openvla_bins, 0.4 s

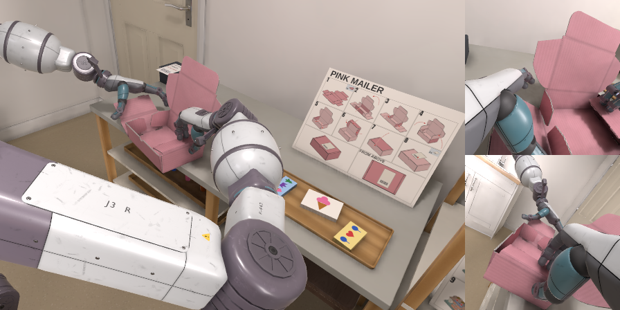R -141 -41 975, -31 57 76, -57 -75 33, 37, tips 21 29 154, 29 86 154, 5 87 155. L -313 -150 1113, 44 90 -5, -76 34 -56, 119, tips 21 45 130, 30 -160 131, 6 -160 132. Base. Camera 641, 9 -79 -60

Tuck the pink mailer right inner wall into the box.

128 125 126 128 128 128 79 128 128 128 128 128 128 128 128 128 140 153 127 128 128 128 255 128 128 128 128 128 128 128 128 128 128 128 128
